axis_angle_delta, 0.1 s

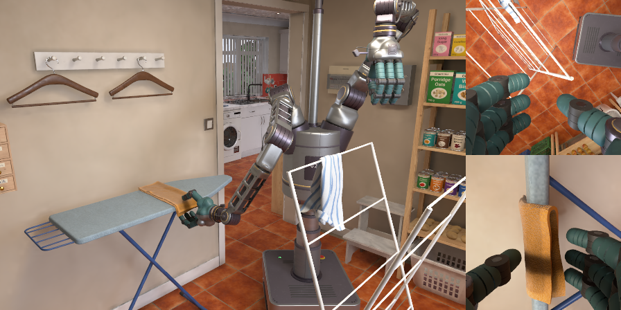R 255 -732 862, -70 -70 -14, 10 10 -99, 70, tips 0 -51 232, 37 48 235, 0 48 234, -37 48 235. L 638 117 1496, 5 0 -100, -99 -9 -5, 42, tips 0 37 232, 37 -34 234, 0 -34 235, -37 -34 235. Camera 2117 -471 1646, -97 0 -25, 0 100 -1

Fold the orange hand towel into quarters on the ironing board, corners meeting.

right position: 0.0 0.0 0.1; gripper: 6.3; thumb: 0.0 0.5 0.0; index: 0.0 -0.5 0.0; middle: 0.0 -0.5 0.0; ring: 0.0 -0.5 0.0
left position: 0.0 0.0 0.0; gripper: 4.3; thumb: 0.0 0.1 0.0; middle: 0.0 -0.1 0.0; ring: 0.0 0.0 0.0
